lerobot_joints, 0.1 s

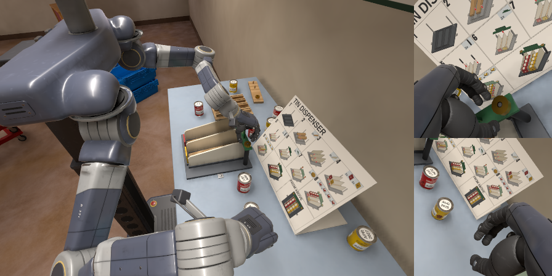R joints 104 59 -58 104 88 -96 -38, 333 -440 242, 0 0 -100, 86 50 0, 21, tips 15 29 124, 24 65 126, 7 65 126, -10 40 66, -22 39 60. L joints 9 73 -93 95 36 -87 89, 477 -42 144, 1 0 -100, -100 -1 -1, 32, tips 18 -22 125, 24 -69 126, 6 -69 126, -10 -40 66, -21 -39 59. Torso joints 670. Base. Camera 247 -596 720, 9 71 -69, 98 -17 -5
{"right_j1.pos": 103.6, "right_j2.pos": 58.6, "right_j3.pos": -58.5, "right_j4.pos": 104.0, "right_j5.pos": 87.9, "right_j6.pos": -96.5, "right_j7.pos": -38.2, "right_grip.pos": 22, "right_thumb_x.pos": 14.8, "right_thumb_y.pos": 29.0, "right_thumb_z.pos": 124.1, "right_index_x.pos": 23.9, "right_index_y.pos": 64.6, "right_index_z.pos": 125.5, "right_middle_x.pos": 6.8, "right_middle_y.pos": 64.8, "right_middle_z.pos": 125.6, "right_ring_x.pos": -10.1, "right_ring_y.pos": 40.3, "right_ring_z.pos": 65.9, "right_little_x.pos": -21.6, "right_little_y.pos": 39.1, "right_little_z.pos": 59.6, "left_j1.pos": 9.2, "left_j2.pos": 73.2, "left_j3.pos": -93.5, "left_j4.pos": 94.8, "left_j5.pos": 35.5, "left_j6.pos": -86.7, "left_j7.pos": 88.8, "left_grip.pos": 33, "left_thumb_x.pos": 17.9, "left_thumb_y.pos": -22.1, "left_thumb_z.pos": 124.9, "left_index_x.pos": 23.9, "left_index_y.pos": -68.9, "left_index_z.pos": 125.6, "left_middle_x.pos": 6.0, "left_middle_y.pos": -68.6, "left_middle_z.pos": 125.6, "left_ring_x.pos": -9.9, "left_ring_y.pos": -40.1, "left_ring_z.pos": 65.9, "left_little_x.pos": -21.3, "left_little_y.pos": -38.8, "left_little_z.pos": 59.3, "t1.pos": 670.4, "forward.pos": 0.0, "left.pos": 0.0, "turn_left.pos": 0.0}

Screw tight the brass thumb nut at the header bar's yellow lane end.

{"right_j1.pos": 103.6, "right_j2.pos": 58.6, "right_j3.pos": -58.5, "right_j4.pos": 103.1, "right_j5.pos": 87.9, "right_j6.pos": -96.5, "right_j7.pos": -39.0, "right_grip.pos": 22, "right_thumb_x.pos": 14.8, "right_thumb_y.pos": 29.0, "right_thumb_z.pos": 124.1, "right_index_x.pos": 23.9, "right_index_y.pos": 65.0, "right_index_z.pos": 125.6, "right_middle_x.pos": 6.7, "right_middle_y.pos": 65.3, "right_middle_z.pos": 125.6, "right_ring_x.pos": -10.2, "right_ring_y.pos": 40.4, "right_ring_z.pos": 65.1, "right_little_x.pos": -21.1, "right_little_y.pos": 39.2, "right_little_z.pos": 59.2, "left_j1.pos": 4.2, "left_j2.pos": 72.3, "left_j3.pos": -92.7, "left_j4.pos": 94.8, "left_j5.pos": 34.8, "left_j6.pos": -90.2, "left_j7.pos": 91.8, "left_grip.pos": 31, "left_thumb_x.pos": 13.9, "left_thumb_y.pos": -25.1, "left_thumb_z.pos": 124.9, "left_index_x.pos": 23.9, "left_index_y.pos": -68.9, "left_index_z.pos": 125.7, "left_middle_x.pos": 6.4, "left_middle_y.pos": -68.3, "left_middle_z.pos": 125.1, "left_ring_x.pos": -9.9, "left_ring_y.pos": -40.0, "left_ring_z.pos": 66.0, "left_little_x.pos": -21.0, "left_little_y.pos": -39.0, "left_little_z.pos": 58.5, "t1.pos": 670.4, "forward.pos": 0.2, "left.pos": 0.7, "turn_left.pos": 0.1}
